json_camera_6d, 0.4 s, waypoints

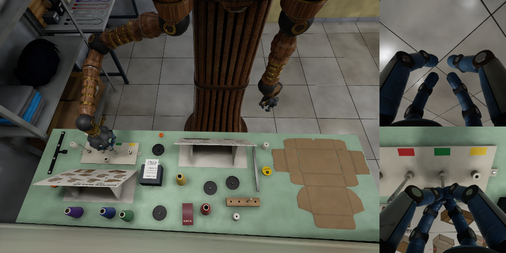R -476 114 1195, 5 47 88, 66 64 -38, 1, tips 0 -9 178, 10 0 178, 0 12 179, -10 0 178. L 686 -173 1803, 5 46 89, -100 -3 7, 30, tips 0 24 178, 25 0 179, 0 -25 179, -25 0 179. Base. Camera 1975, -5 -46 -89
{"right": {"position": [-0.476, 0.114, 1.195], "rotation": [0.745, -0.607, 0.274, 0.664, 0.644, -0.379], "gripper": 0.001, "thumb": [0.000, -0.009, 0.178], "index": [0.010, 0.000, 0.178], "middle": [0.000, 0.012, 0.179], "ring": [-0.010, 0.000, 0.178]}, "left": {"position": [0.686, -0.173, 1.803], "rotation": [-0.059, 0.887, -0.459, -0.997, -0.029, 0.071], "gripper": 0.030, "thumb": [0.000, 0.024, 0.178], "index": [0.025, 0.000, 0.179], "middle": [0.000, -0.025, 0.179], "ring": [-0.025, 0.000, 0.179]}, "base": [0.000, 0.000, 0.000]}

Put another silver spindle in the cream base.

{"right": {"position": [-0.476, 0.115, 1.196], "rotation": [0.746, -0.608, 0.274, 0.664, 0.645, -0.378], "gripper": 0.007, "thumb": [0.000, -0.012, 0.178], "index": [0.013, 0.000, 0.178], "middle": [0.000, 0.015, 0.178], "ring": [-0.014, 0.000, 0.178]}, "left": {"position": [0.686, -0.173, 1.802], "rotation": [-0.059, 0.886, -0.459, -0.997, -0.029, 0.070], "gripper": 0.030, "thumb": [0.000, 0.025, 0.178], "index": [0.025, 0.000, 0.179], "middle": [0.000, -0.025, 0.179], "ring": [-0.025, 0.000, 0.179]}, "base": [0.000, 0.000, 0.000]}
